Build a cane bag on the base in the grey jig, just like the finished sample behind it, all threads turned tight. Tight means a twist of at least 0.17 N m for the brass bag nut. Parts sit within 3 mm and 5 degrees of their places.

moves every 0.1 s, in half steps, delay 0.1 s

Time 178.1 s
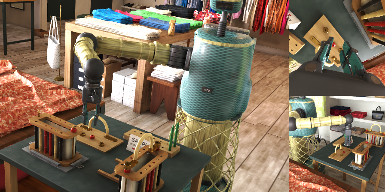C521 R462670605499600500400499500030e437613721

R510570532e493528526
R506554513e497514512
R502530504e499510502
R502508501e500502500
R502500501e500498500
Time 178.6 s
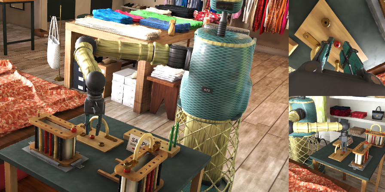C521 R463685611500600500400500502030e435619728

hold
hold
hold
R500508500
R500516500
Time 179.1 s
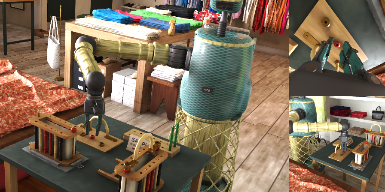C521 R463685611500600500400500502030e435619728

R502524501
R503526499
R501522498
R500514500
R502506501
